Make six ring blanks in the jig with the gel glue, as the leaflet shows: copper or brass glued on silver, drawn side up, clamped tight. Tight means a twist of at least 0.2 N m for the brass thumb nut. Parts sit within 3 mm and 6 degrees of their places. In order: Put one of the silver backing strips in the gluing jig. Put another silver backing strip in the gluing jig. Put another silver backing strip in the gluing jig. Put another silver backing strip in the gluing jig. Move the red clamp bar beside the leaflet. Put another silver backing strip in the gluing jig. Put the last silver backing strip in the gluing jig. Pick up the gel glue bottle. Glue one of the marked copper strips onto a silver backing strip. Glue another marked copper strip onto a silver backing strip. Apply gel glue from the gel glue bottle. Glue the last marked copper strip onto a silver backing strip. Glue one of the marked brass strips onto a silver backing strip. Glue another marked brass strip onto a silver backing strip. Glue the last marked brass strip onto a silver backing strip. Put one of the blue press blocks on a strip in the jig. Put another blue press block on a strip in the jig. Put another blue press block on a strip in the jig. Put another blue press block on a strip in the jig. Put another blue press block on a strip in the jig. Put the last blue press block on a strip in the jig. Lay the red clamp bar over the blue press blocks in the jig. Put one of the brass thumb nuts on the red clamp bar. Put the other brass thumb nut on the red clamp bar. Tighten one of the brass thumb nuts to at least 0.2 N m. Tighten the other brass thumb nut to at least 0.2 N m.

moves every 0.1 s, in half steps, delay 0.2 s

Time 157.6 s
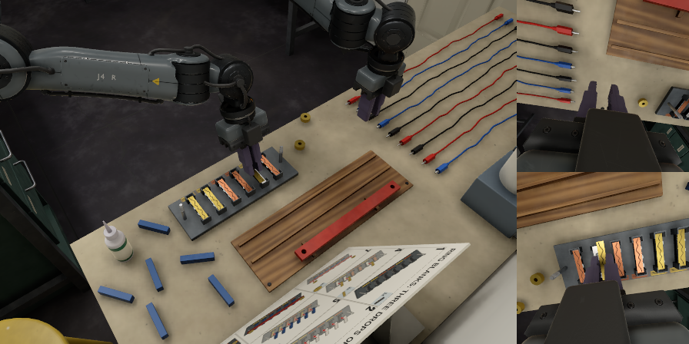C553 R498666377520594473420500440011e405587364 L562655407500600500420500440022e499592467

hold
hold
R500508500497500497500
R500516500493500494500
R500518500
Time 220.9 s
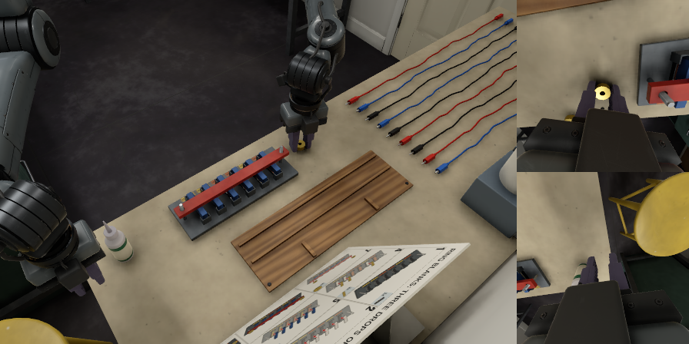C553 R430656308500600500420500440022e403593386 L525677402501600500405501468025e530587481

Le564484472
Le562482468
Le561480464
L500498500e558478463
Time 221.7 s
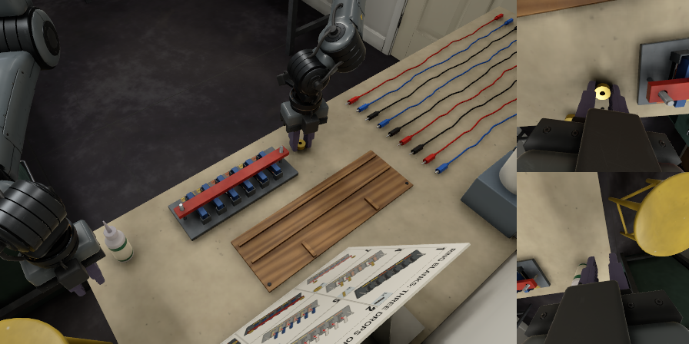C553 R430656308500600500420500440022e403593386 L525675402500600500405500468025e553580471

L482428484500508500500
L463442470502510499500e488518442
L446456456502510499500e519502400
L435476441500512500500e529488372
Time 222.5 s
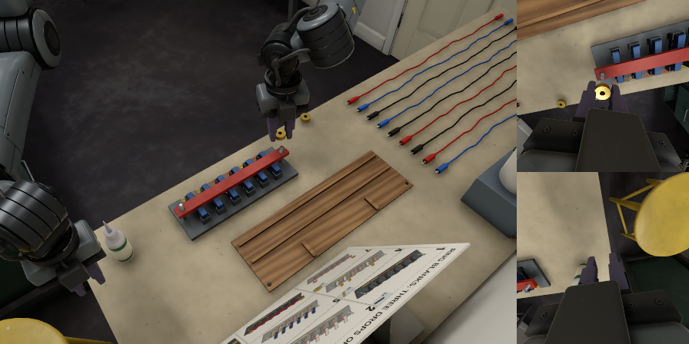C553 R430656308500600500420500440022e403593386 L507655387501600500402500482025e554579438

L419498435500514500500e458474385
L416498434500514500500e453464388
L416498434500512500500e443458392
L418498433498512501500e434454400
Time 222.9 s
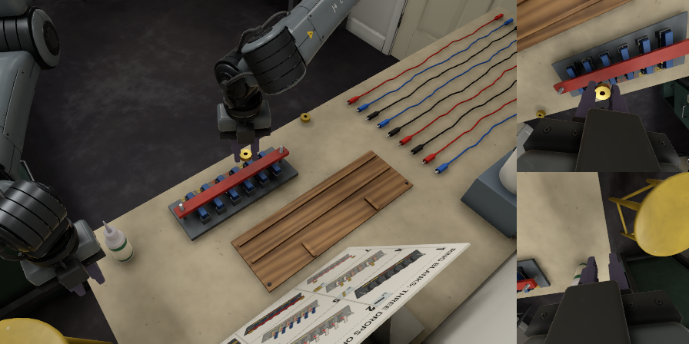C553 R430656308500600500420500440022e403593386 L489656372500600500400500492025e544573413

L421500434498512501500e423462420
L422502436501512502500e412474440
L427506445501510502500
L450514461498506501500
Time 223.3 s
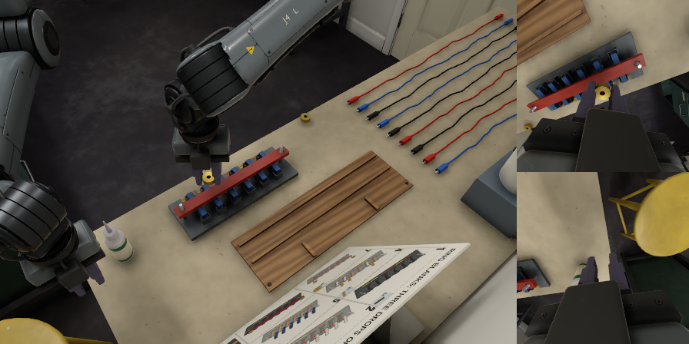C553 R430656308500600500420500440022e403593386 L471656357500600500400500501025e527565394

L475518478
L492512492500502500500
hold
hold
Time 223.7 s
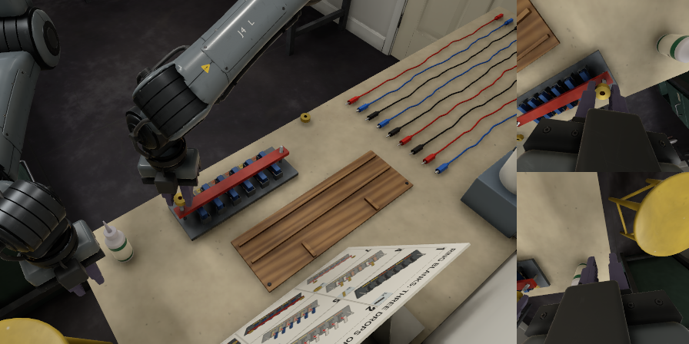C553 R430656308500600500420500440022e403593386 L462659350500600500400500505025e518564391

L500500500
L498502501
L496506502
L499510503
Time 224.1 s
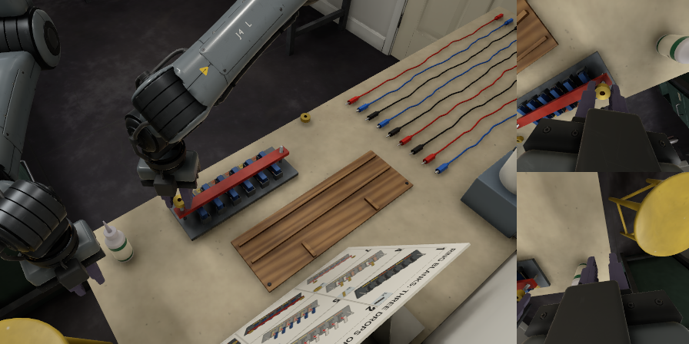C553 R430656308500600500420500440022e403593386 L462659350500600500400500506025e517564391

L499510503
L501510502
L500510500
L500510500
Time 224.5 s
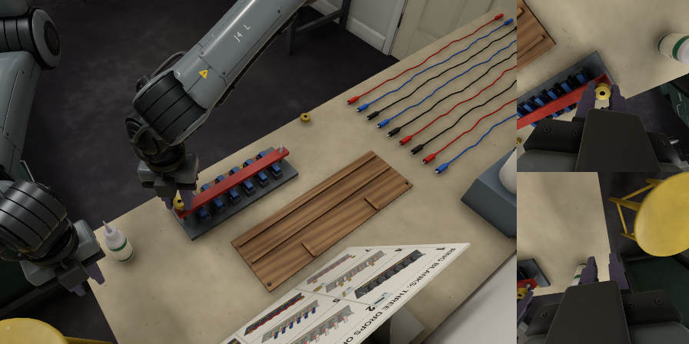C553 R430656308500600500420500440022e403593386 L461661350500600500400500506025e517565392

L500510500
L500510500
hold
hold
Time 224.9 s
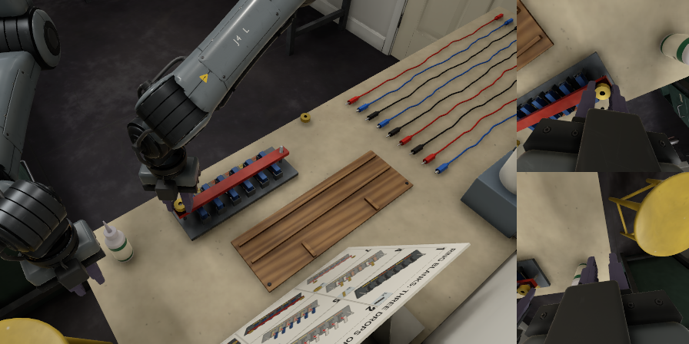C553 R430656308500600500420500440022e403593386 L461663350500600500400500506025e516565392

L500500500
hold
hold
hold
L498500501500500500515
L498500501500500500511
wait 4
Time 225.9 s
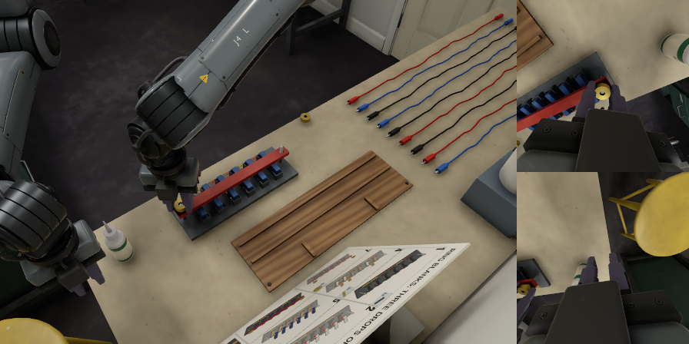C553 R430656308500600500420500440022e403593386 L461663350500600500400500506034e516566392

L502500499
L502490499
L502474499500498500500
L512458512500494500500
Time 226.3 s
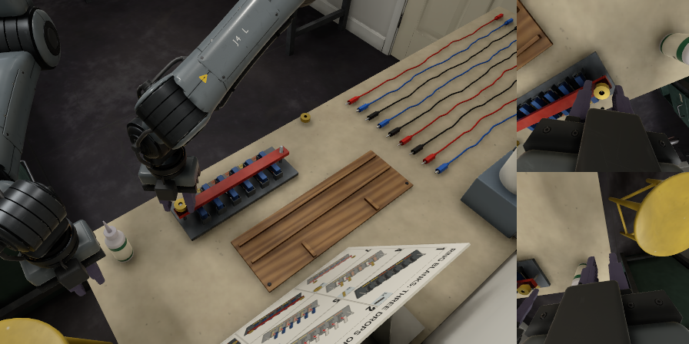C553 R430656308500600500420500440022e403593386 L461663350500600500400500506036e516565392

L529446531500490500500
L551458552500486500500e581496515
L566480569500482500500e594484515
L572496580502480499500e595488528
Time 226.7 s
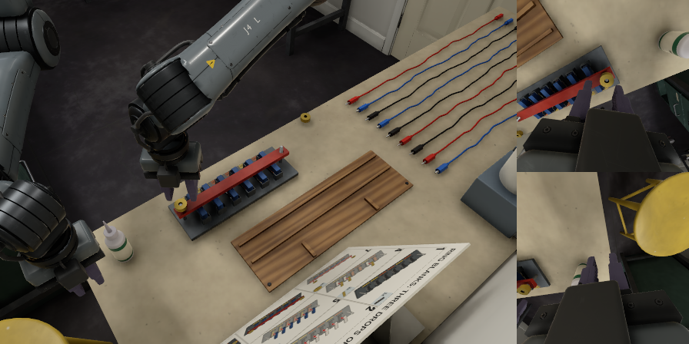C553 R430656308500600501420500440022e403593386 L466653355500600499400500500036e528565394

L574500583502480499500e590500546
L573502581500480500500e585506559
L573502581500482500500
L574502579502482499500
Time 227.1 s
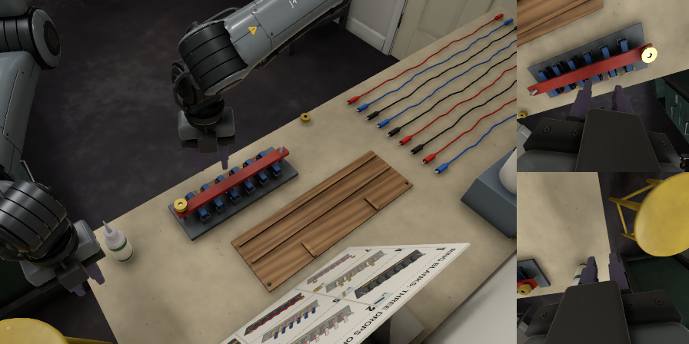C553 R430656308500600501420500440022e403593386 L481652372500600499401500485036e548564403

L574502579503480501500
L572500580501480502500
L572500580500480500500e569480583
L571502578500480500500e563480594
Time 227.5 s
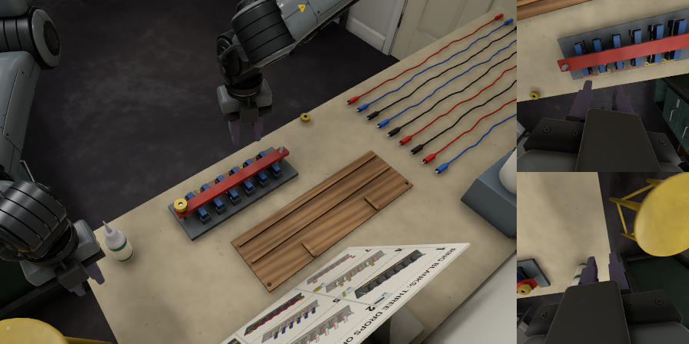C553 R430656308500600501420500440022e403593386 L497652390500600500404500470036e565563421

L573504577500480500500
L572516580502482499500
L569530572500482500500
L562546567500480500500
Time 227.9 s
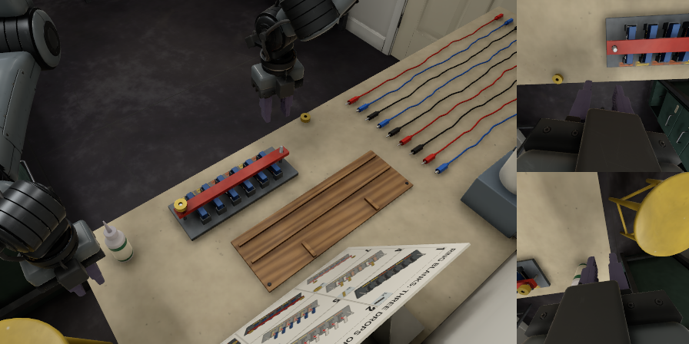C553 R430656308500600501420500440022e403593386 L513653408500600500410500456036e578558443

L555560561500480500500
L542558547498484501500e508484547
L532542532498490501500
L519524518
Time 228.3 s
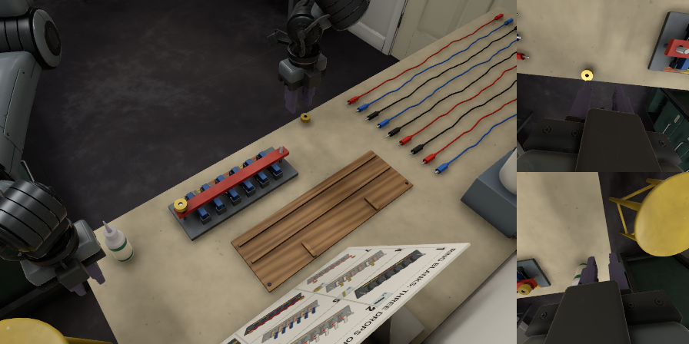C553 R430656308500600501420500440022e403593386 L526664422500600500418500443036e582553459

hold
hold
L501500497
hold
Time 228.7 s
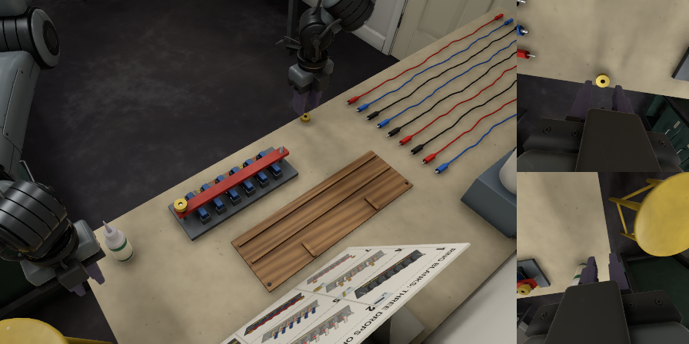C553 R430656308500600501420500440022e403593386 L529668426500600500419500441036e582552461

L501508497500496500500
L501520497500494500500
L501530497500494500500
L500532500
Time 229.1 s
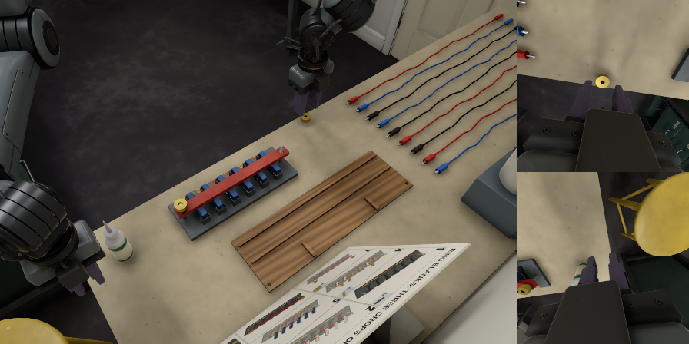C553 R430656308500600500420500440022e403593386 L530670425500600500420500440036e581553461

L500526500500498500500
L500520500
L499512498
L500504500
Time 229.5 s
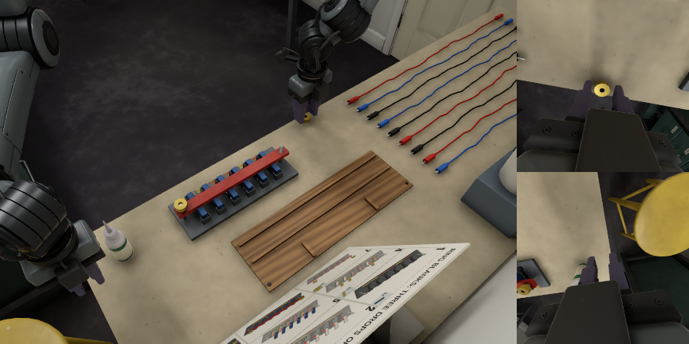C553 R430656308500600500420500440022e403593386 L530676425500600500422500438036e579557460

hold
hold
L500500500500500500464
hold
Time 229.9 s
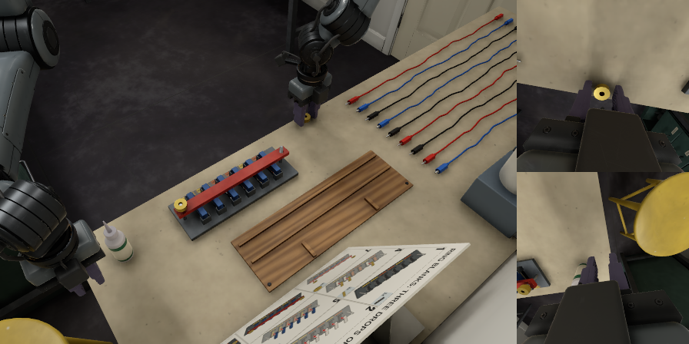C553 R430656308500600500420500440022e403593386 L530677425500600500422500438036e579557460

hold
hold
hold
hold
hold
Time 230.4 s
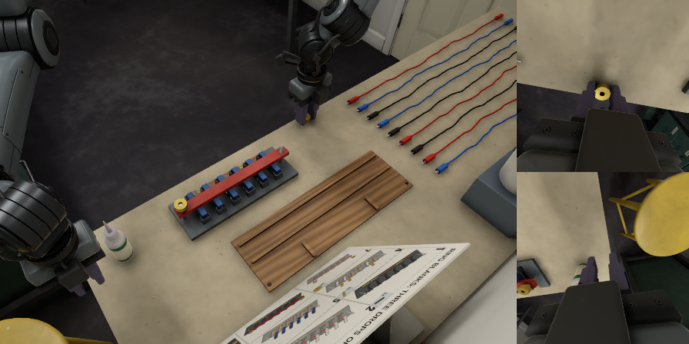C553 R430656308500600500420500440022e403593386 L530677425500600500422500438023e579557460

L500488500
L500474500
L500464500500488500500
L500458500500472500500
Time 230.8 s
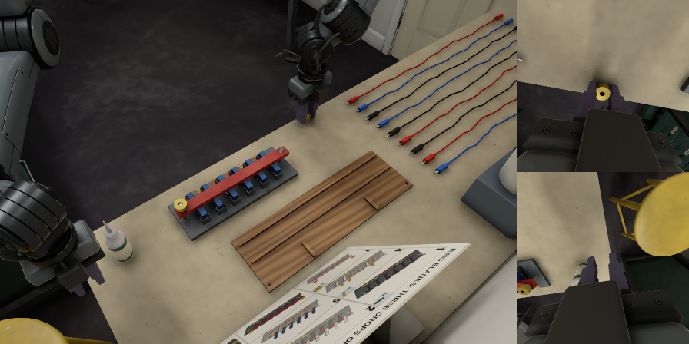C553 R430656308500600500420500440022e403593386 L530674425500600500422500438023e580555461

L499454498500454500500e510482513
L498456496500438500500e507486512
L497466493500444500500e504494509
L496480495500464500500
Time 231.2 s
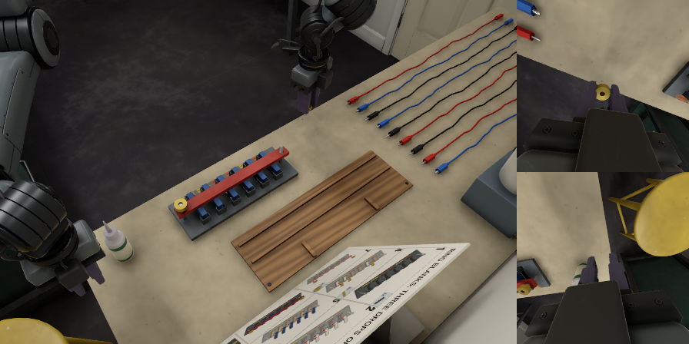C553 R430656308500600501420500440022e403593386 L530664425500600499447500415023e582552464

L498488495500476500500
L498490495500478500500
L495490493501480502500e490510513
L492490492501480502500e475526544
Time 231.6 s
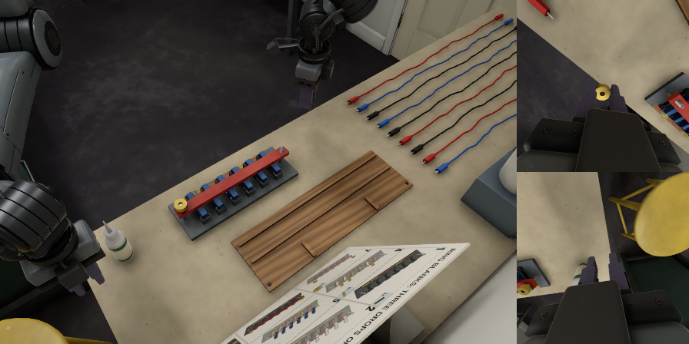C553 R430656308500600500420500440022e403593386 L529661424501600500468500405023e582552465

L493490494500480500500e459540566
L496490495499480498500e447548574
L498492490499478498500e433554571
L499494487500476500500e420558566
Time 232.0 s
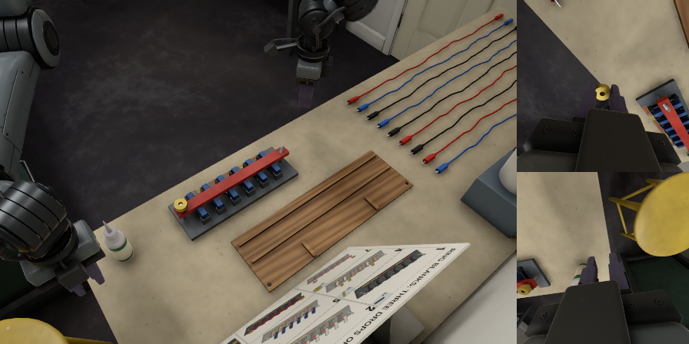C553 R430656308500600501420500440022e403593386 L528659422500600500483500401023e574559477

L499494487500476500500e411556557
L497492488499476498500e404556545
L497492488499476498500e399552534
L497494488499474498500e390550522
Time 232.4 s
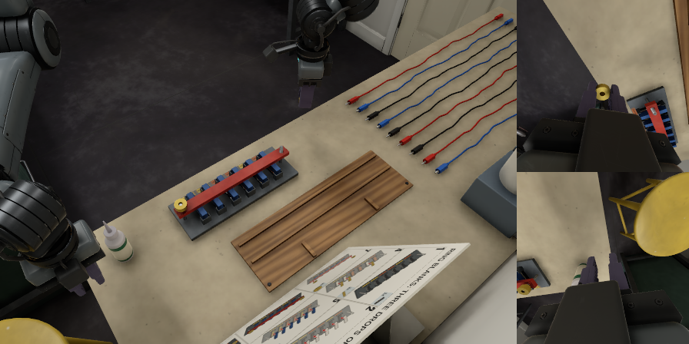C553 R430656308500600501420500440022e403593386 L527657420499600500501500400023e555572490

L494494481501468497500e365558507
L490496476499458498500e343556491
L488496473500454500500e348544477
L487498471500446500500e365528467
